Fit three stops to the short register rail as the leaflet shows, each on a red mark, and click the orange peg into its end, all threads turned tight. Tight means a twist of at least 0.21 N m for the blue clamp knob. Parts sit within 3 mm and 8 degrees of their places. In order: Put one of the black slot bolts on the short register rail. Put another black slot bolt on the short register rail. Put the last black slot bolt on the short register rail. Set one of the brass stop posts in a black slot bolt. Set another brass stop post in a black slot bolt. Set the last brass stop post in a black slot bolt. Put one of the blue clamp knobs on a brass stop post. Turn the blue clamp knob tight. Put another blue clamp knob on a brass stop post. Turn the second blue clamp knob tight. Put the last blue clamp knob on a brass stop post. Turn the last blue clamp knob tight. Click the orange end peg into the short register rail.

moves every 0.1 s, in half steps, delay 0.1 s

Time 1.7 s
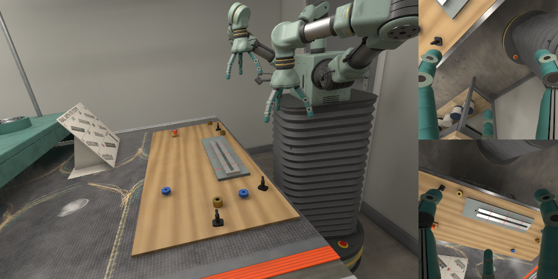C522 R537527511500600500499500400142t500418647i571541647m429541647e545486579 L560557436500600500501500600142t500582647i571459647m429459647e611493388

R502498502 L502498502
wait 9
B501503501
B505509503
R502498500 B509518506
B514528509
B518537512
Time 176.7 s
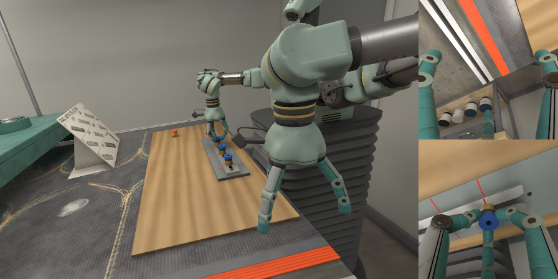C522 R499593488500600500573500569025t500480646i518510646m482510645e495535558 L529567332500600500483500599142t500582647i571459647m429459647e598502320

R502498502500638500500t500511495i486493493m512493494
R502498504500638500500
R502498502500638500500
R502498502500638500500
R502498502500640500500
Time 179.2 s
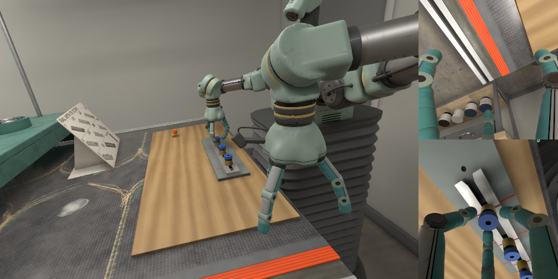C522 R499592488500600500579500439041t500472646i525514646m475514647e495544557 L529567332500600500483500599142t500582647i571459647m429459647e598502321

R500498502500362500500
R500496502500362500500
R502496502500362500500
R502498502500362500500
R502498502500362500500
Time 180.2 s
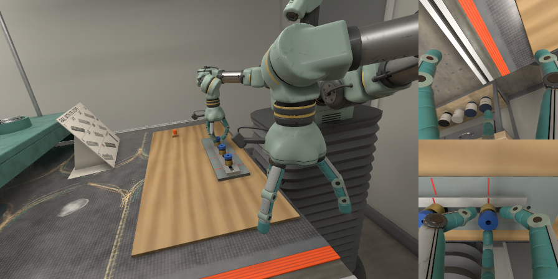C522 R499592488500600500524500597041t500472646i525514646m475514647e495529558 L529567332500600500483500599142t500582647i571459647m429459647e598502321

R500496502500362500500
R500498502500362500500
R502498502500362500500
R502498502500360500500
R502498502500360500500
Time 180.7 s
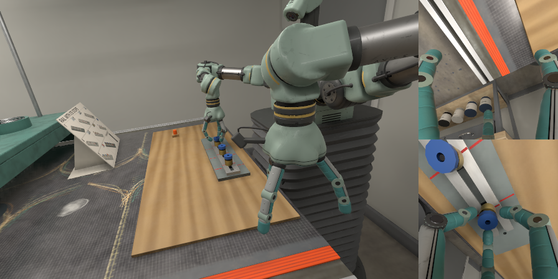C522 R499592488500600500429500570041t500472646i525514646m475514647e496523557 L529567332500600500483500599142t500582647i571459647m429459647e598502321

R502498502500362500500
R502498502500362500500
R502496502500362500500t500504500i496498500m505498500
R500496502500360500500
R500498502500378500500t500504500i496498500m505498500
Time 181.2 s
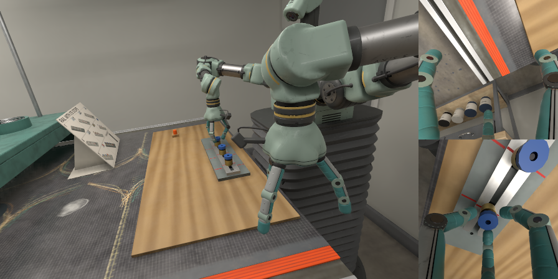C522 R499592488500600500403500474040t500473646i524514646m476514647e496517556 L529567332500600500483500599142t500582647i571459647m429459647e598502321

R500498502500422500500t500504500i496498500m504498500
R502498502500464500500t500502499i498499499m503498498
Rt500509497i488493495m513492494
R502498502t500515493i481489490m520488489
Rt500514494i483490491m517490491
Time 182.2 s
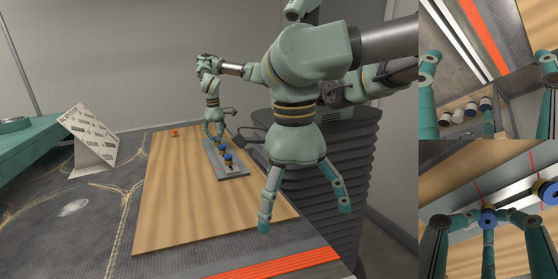C522 R499592488500600500423500436025t500479646i517510645m483510646e496514555 L529567332500600500483500599142t500582647i571459647m429459647e598502321

R502498502500638500500e497524506
R502498502500638500500t500513494i486491492m515490492
R502498502500638500500t500514494i484490491m516489491
R502498502498638502500t500516493i482489490m518488490
R502498502498640502500
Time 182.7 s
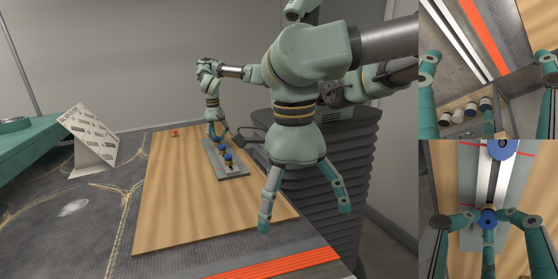C522 R499592488500600500405500530025t500479646i517510645m483510646e496520557 L529567332500600500483500599142t500582647i571459647m429459647e598502321

R502498502500640500500t500515493i483489490m517488490
R500498502500640500500
R500498502500638500500i484490491m516489491
R500498502500638500500
R500498500500638500500
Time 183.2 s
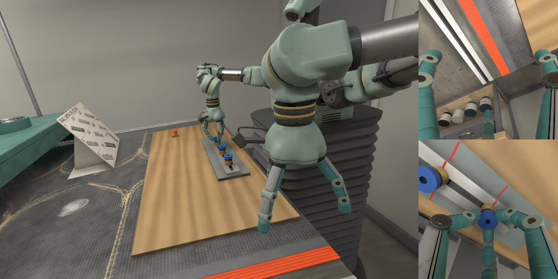C522 R499592488500600500478500598024t500479646i517510645m483510646e495527558 L529567332500600500483500599142t500582647i571459647m429459647e598502321

R500498500500640502500
R500498502500640502500
R500498502500640502500
R500498502500638500500
R500498502500638500500
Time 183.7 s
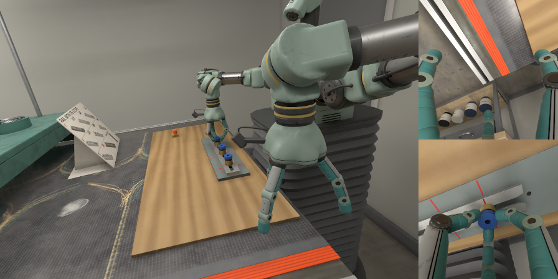C522 R499593488500600500573500568024t500479646i517510645m483510646e495534558 L529567332500600500483500599142t500582647i571459647m429459647e598502320

R500498502500638500500
R500498502500640502500t500514494i485489492m515488491
R500498502500640502500
R500498502500640500500
R500498504500638500500
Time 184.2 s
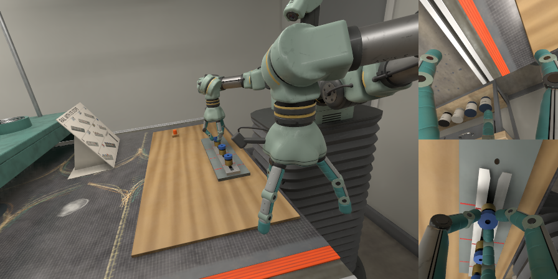C522 R499592488500600500592500461025t500479646i517510645m483510646e495544557 L529567332500600500483500599142t500582647i571459647m429459647e598502320

R502498504500638500500t500513494i486490492m514488492
R502498504500638500500
R502498504500628500500t500507497i492494496m508493496
R502498502500606500500t500501500i499499500m501499500
R502498502500574500500t500499500i501501500m499501500
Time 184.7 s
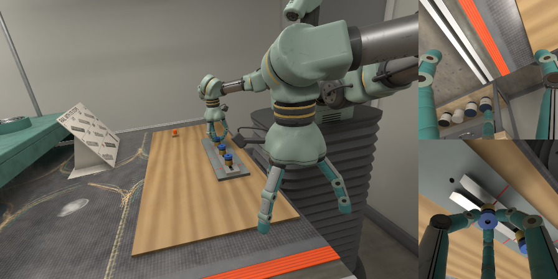C522 R499593488500600500524500403025t500479646i518510646m483510646e495551556 L529567332500600500483500599142t500582647i571459647m429459647e598502321

R502498502500540500500t500498500i502502500m498501500
Rt500497499i503502499m497501499
Rt500495500i504503500m494502500
hold
Ri503502501
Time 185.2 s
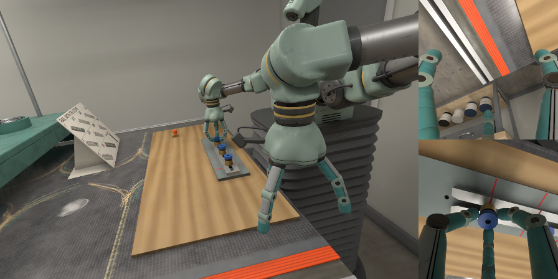C522 R499592488500600500491500400035t500474646i522513646m479513646e495553555 L529567332500600500483500599142t500582647i571459647m429459647e598502321

R502498502500478500500
R502498504500436500500
R502498504500394500500
R502498504500370500500
R502498502500364500500i501500500
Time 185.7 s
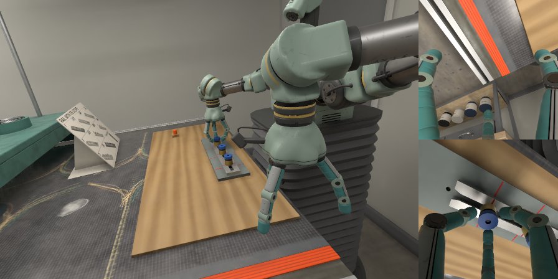C522 R499593488500600500522500402040t500472646i524514646m476514646e495551556 L529567332500600500483500599142t500582647i571459647m429459647e598502321

R502498502500362500500
R502498502500362500500
R500498502498362500500
R500498502498362500500
R502498504498362500500
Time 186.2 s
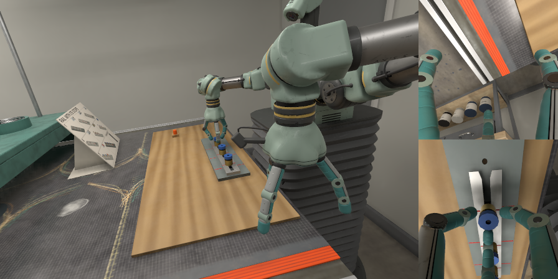C522 R499593488500600500595500469040t500472646i525514646m476514646e495541557 L529567332500600500483500599142t500582647i571459647m429459647e598502321

R502498504500362500500
R502498504500362500500
R502498502500360500500
R502498502500360500500
R502498502500362500500
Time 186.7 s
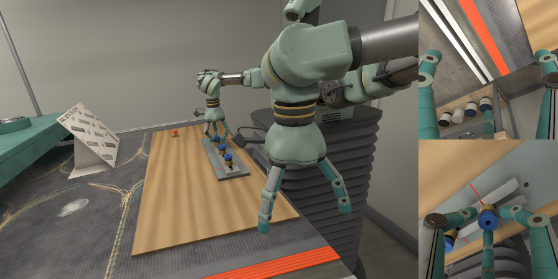C522 R499593488500600500567500574040t500472646i525514646m476514646e495532558 L529567332500600500483500599142t500582647i571459647m429459647e598502321

R502498502500362500500
R502498502498362500500
R500498502498360500500
R500498502500362500500
R502498502500362500500
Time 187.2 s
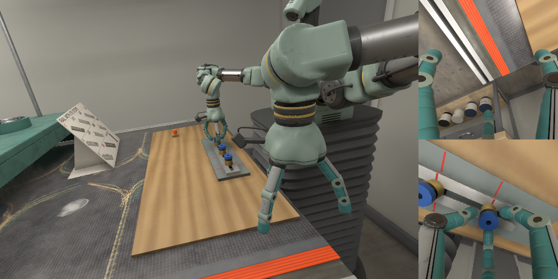C522 R499593488500600500480500598040t500472646i525514646m476514646e495527558 L529567332500600500483500599142t500582647i571459647m429459647e598502321

R502498502500362500500
R502498504500362500500
R502498504500360500500
R502498502500360500500
R502498502500360500500t500507500i494497500m506497500
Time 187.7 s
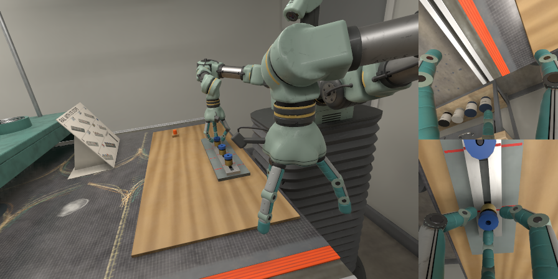C522 R499593488500600500403500522040t500472646i525514646m476514646e496519557 L529567332500600500483500599142t500582647i571459647m429459647e598502321

R502498502500362500500t500503499i498499499m502499499
R502498504500384500500t500510496i487492494m513492494
R502498502500426500500t500504500i496498500m504498500
Rt500502502i499499502m499501502
Rt500505498i492496497m508496497
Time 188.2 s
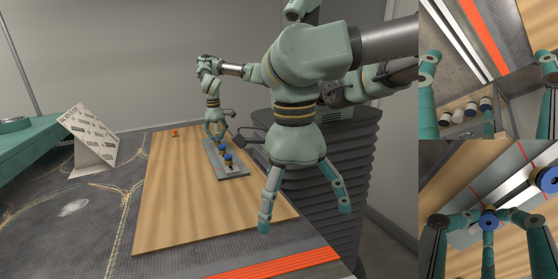C522 R499593488500600500418500443028t500478646i519511645m481510645e496515556 L529567332500600500483500599142t500582647i571459647m429459647e598502321

Rt500514492i481488488m521489487
R500498502t500516491i478487486m524487485
hold
R502496504500524500500t500516492i478488487
R502496504500566500500
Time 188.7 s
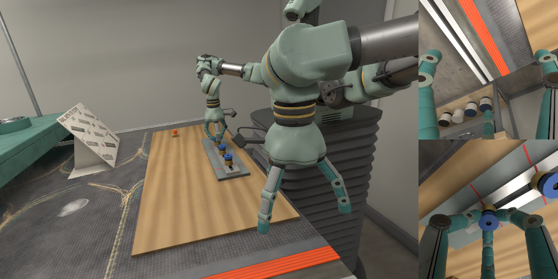C522 R499593488500600500419500442024t500480645i518510645m482509645e496515556 L529567332500600500483500599142t500582647i571459647m429459647e598502321

R502496504500606500500e498516504
R502496502500626500500i478488486m522489487
R502496502500632500500
R502496502500634500500t500518490i475487483m525488484
R502496502500634500500t500521488i472485480m528486481
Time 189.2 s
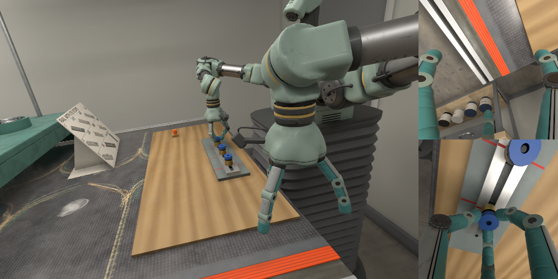C522 R499593488500600500400500508024t500480645i518510645m483509645e496518556 L529567332500600500483500599142t500582647i571459647m429459647e598502321

R502496502500634500500t500522487i470484478m529485479
R500496502500632502500
R500496504500634502500t500522488
R500496504500634502500m529486480
R500496504500634500500
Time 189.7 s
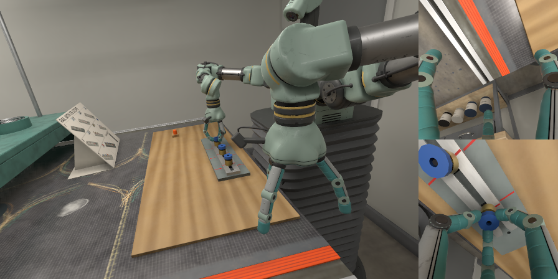C522 R499593488500600500453500588024t500480644i518510645m483509644e495525557 L529567332500600500483500599142t500582647i571459647m429459647e598502321

R502496504500634500500
R502496504500634500500
R502496504500634500500
R502494504500632500500
R502494504500632500500
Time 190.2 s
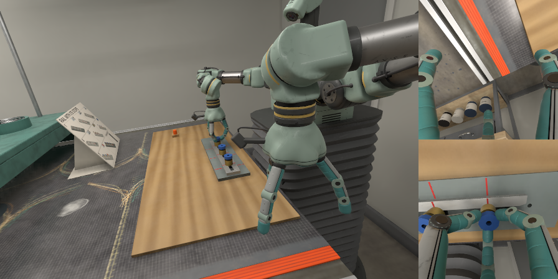C522 R499593488500600500550500587024t500480644i518509645m483509644e495532558 L529567332500600500483500599142t500582647i571459647m429459647e598502321

R502496504500634500500
R502496504500634500500
R502494504500634500500
R502494504500634500500
R504494504500634500500
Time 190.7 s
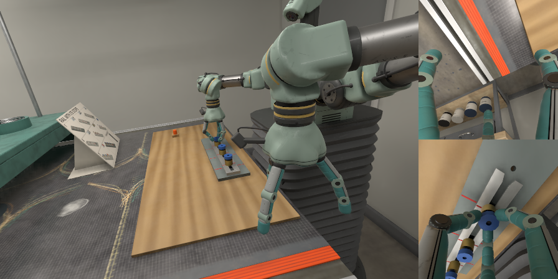C522 R499593488500600500600500505024t500480644i518510645m483509644e495540558 L529567332500600500483500599142t500582647i571459647m429459647e598502321

R504496504500622500500
R504496504500600500500i469486478
R504494502500582500500
R504494502500572500500i467492479m526479479
R504494502500570500500i467495479m524476479
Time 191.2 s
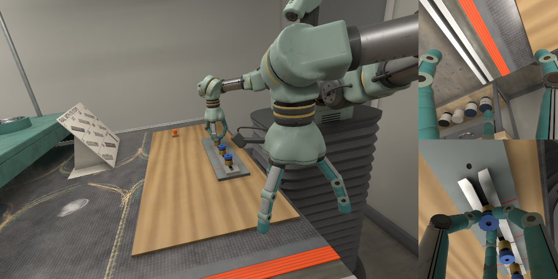C522 R499593488500600500570500428023t500481644i519503644m487515644e495546558 L529567332500600500483500599142t500582647i571459647m429459647e598502321

R504494502500570500500i466496479m523475479
R504494500500570500500
R504494500500568498500t500520489i465498479m523473479
R502494500500560500500
R502494500500546500500i465499479m522472478
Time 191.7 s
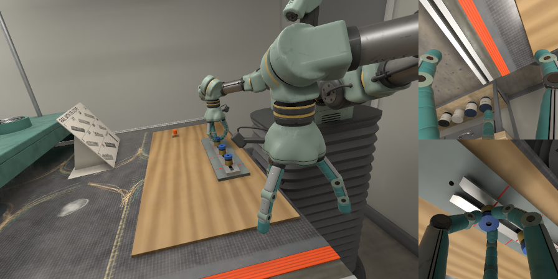C522 R499593488500600500525500403023t500482644i519503644m487516644e496551556 L529567332500600500483500599142t500582647i571459647m429459647e598502321

R502494500500534500500i464500479m522471478
R502494500500528500500i464501479m522470477
R502494500500526500500
R502498502500500500500t501520489i464503479m520469478
hold
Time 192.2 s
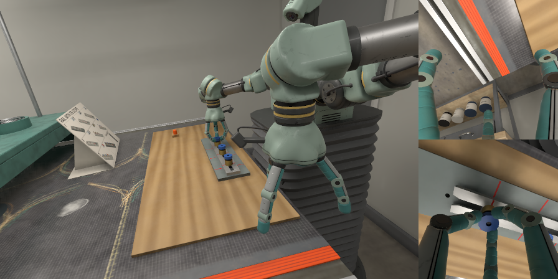C522 R499593488500600500498500400023t500481644i519503644m487516644e496553556 L529567332500600500483500599142t500582647i571459647m429459647e598502321

Rt501519489i463504479m520468478
hold
Rt501519489i464504480m521468477
hold
Rt501517490i467501481m523472478
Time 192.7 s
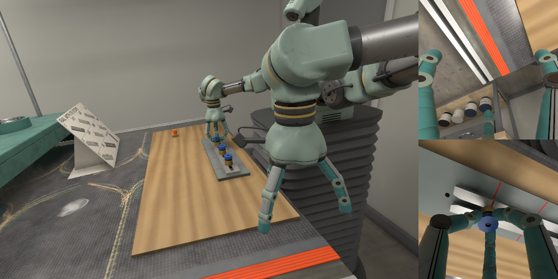C522 R500593488500600500503500400023t500482644i517506644m483514645e496553556 L529567332500600500483500599142t500582647i571459647m429459647e598502320

R498498500500502500500t500508497i484501494m513487493
R498498502500500500500t500499500i501499500m501500500
R498498502500498500500t500498500i502500500m499501500
Rt500498500i502501500m498501500
Rt500498500i501502500m497501500
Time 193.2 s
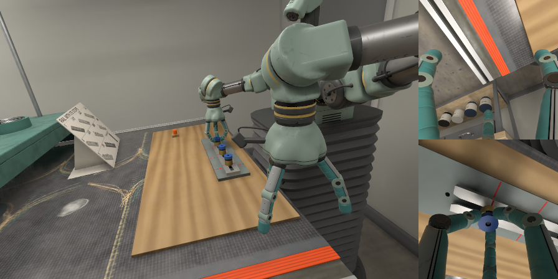C522 R499593488500600500503500400027t500479644i520506645m483515645e496552556 L529567332500600500483500599142t500582647i571459647m429459647e598502321

R502498502
Ri500502499m499500500
Ri499501499
Ri499501499
R502494502
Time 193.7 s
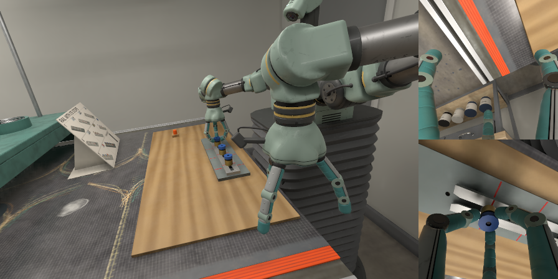C522 R499593488500600500503500400031t500477644i521508644m480516645e496552556 L529567332500600500483500599142t500582647i571459647m429459647e598502321

R502482502
R500466504t500497502i502505502m497498501
R495446509500494500500t500500501i497502501m502495500
R483438524500490500500t500496502i502504503m497498502
R459446551500484500500t500498501m498500501
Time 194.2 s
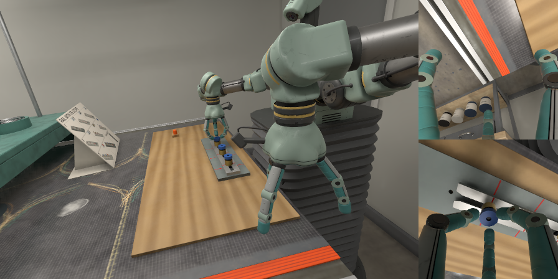C522 R499589489500600500504500400033t500476646i521511645m479514646e495549556 L529567332500600500483500599142t500582647i571459647m429459647e598502321

R436462578500480500500
R422482595498478500500i501501500
R417494602498478500500
R415502604500478500500
R415506602500478500500
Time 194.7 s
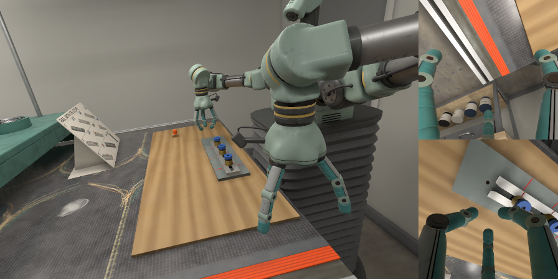C522 R486581504500600500518500402037t500474647i523513647m477513647e503540570 L529567332500600500483500599142t500582647i571459647m429459647e598502321

R415508602500476502500
R417510600500476502500
R417510602502478502500
R417510602502478502500
R417510600500478502500
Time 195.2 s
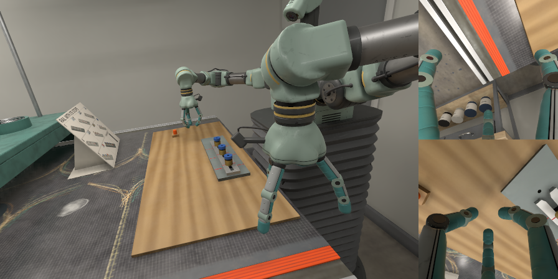C522 R467584526501600499535499406037t500474647i523513646m477513647e512537579 L529567332500600500483500599142t500582647i571459647m429459647e598502321

R417514600500478502500
R416516598500478502500
R422522593502476502500
R435526580502476502500
R449528562500478502500
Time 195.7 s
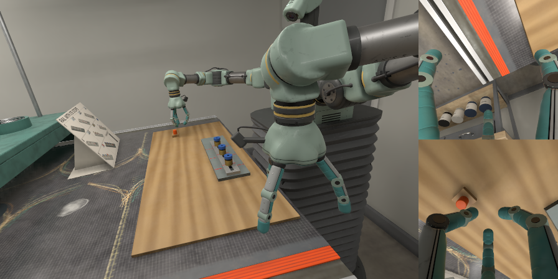C522 R448587547501600499550499413037t500474647i523513646m477513647e511535579 L529567332500600500483500599142t500582647i571459647m429459647e598502321

R466528540500480502500
R482524522500486502500
R493514509
hold
R502498500500498500500
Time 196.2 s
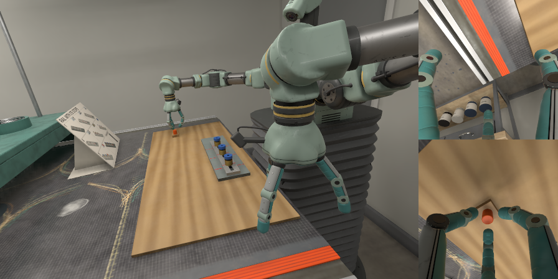C522 R441593557500600499561499421037t500474647i523513646m477513647e509537576 L529567332500600500483500599142t500582647i571459647m429459647e598502321

hold
hold
R502498500
hold
hold
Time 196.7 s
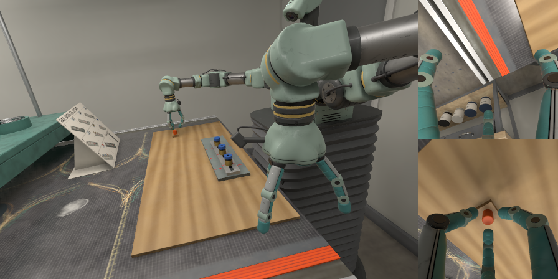C522 R441593556500600499562499421037t500474647i523513646m477513647e509537576 L529567332500600500483500599142t500582647i571459647m429459647e598502321

hold
R502498498
hold
hold
hold
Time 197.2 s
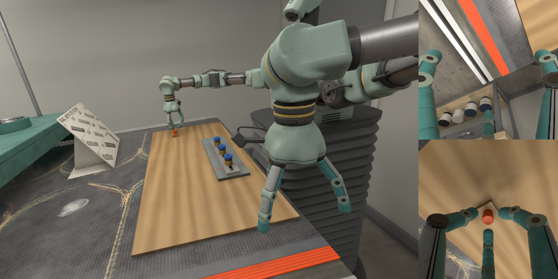C522 R441593556500600499562499421037t500474647i523513646m477513647e508537576 L529567332500600500483500599142t500582647i571459647m429459647e598502321

R499500492
R494506483
R494514483
R497520490
R502524498
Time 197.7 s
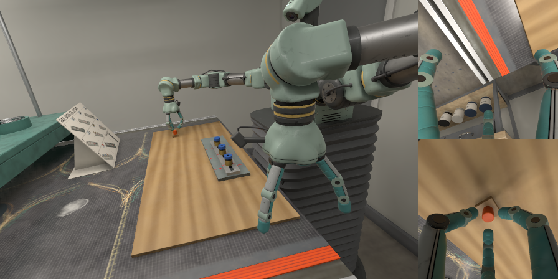C522 R440595554500600499562499421037t500474647i523513646m477513647e507538574 L529567332500600500483500599142t500582647i571459647m429459647e598502321

R502522502t500504500i497498500m504498500
R502518502t500505500i496498500m505497500
R504512502t500505500i496498500
Rt500505500i496498500m505497500
R502500500t500505500i496498500m505497500
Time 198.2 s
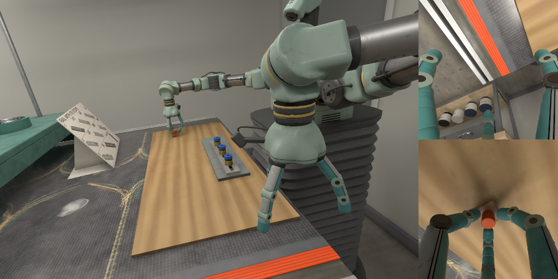C522 R440600554501600499562499421027t500479647i519511647m481511647e507540574 L529567332500600500483500599142t500582647i571459647m429459647e598502321

Rt500505500i496498500m505497500
Rt500505500i496497500m505497500
Rt500501500i496497500m501499500
Rt500506497i494496497m508495496
Rt500516491i481489488m520488487
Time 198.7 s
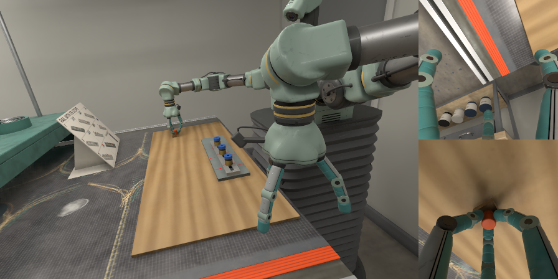C522 R439600554500600499562499421019t500483647i516509647m485509648e507540574 L529567332500600500483500599142t500582647i571459647m429459647e598502321

R502496500t500521488i476487483m526485482
R502484500i477487484m525486483
R506470497t500519490i478487485
R523460485500496500500
R545458467500490500500
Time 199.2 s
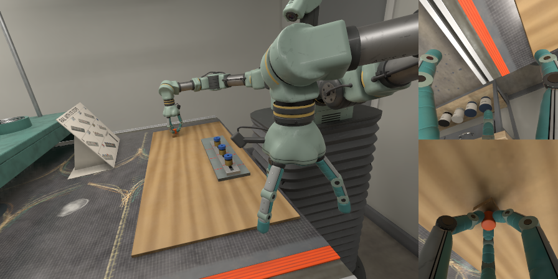C522 R440597553500600499562499421016t500485646i514508646m486508647e508539575 L529567332500600500483500599142t500582647i571459647m429459647e598502321

R570462446500482500500
R589466430500478500500
R602474420500476500500t500521488i475485482m527484480
R605480416500476500500t500523486i473484479m530482477
R607484415500476500500t500526484i470482476m532481474
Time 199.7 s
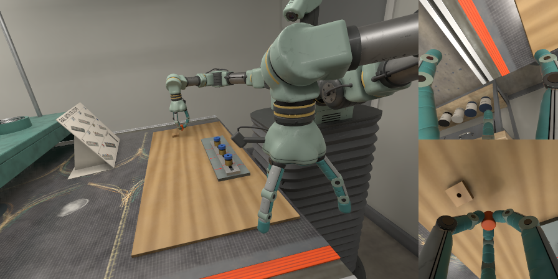C522 R456590540500600500572500431015t500485646i514508646m486508646e514537581 L529567332500600500483500599142t500582647i571459647m429459647e598502321

R607486415500474498500
R607488415498474498500
R607492415498474498500
R607496413498474498500
R603500416500476498500
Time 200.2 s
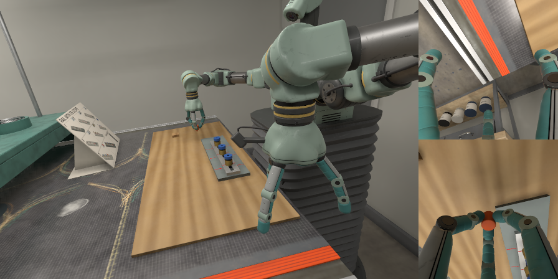C522 R479588522499600500584501446015t500485646i514508646m487508646e514537581 L529567332500600500483500599142t500582647i571459647m429459647e598502321

R590510427500476498500
R572518444500476498500
R547526467498478498500
R524528483498482498500t500520489i476486483m526484481
R509520495t500518491i478487486m523485484
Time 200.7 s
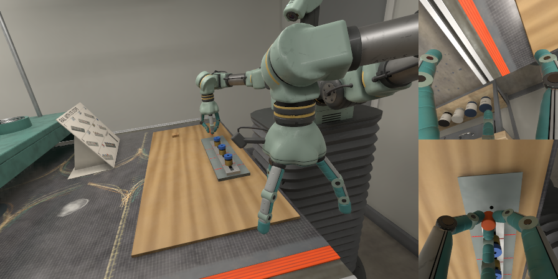C522 R494591509500600500592500460015t500485646i514508646m487508646e510540577 L529567332500600500483500599142t500582647i571459647m429459647e598502321

R504510500500494500500
Rt500518490
hold
hold
R500500504
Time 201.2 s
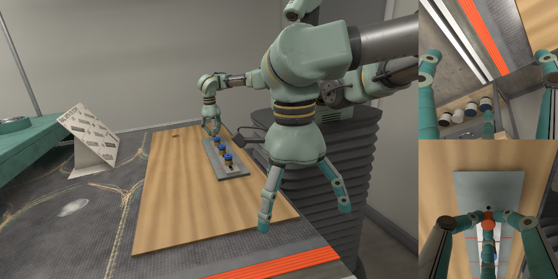C522 R495594508500600500594500465016t500485646i514508646m486508646e509541576 L529567332500600500483500599142t500582647i571459647m429459647e598502321

R501504506
R501508506
R502512504
R502512504
R502512502
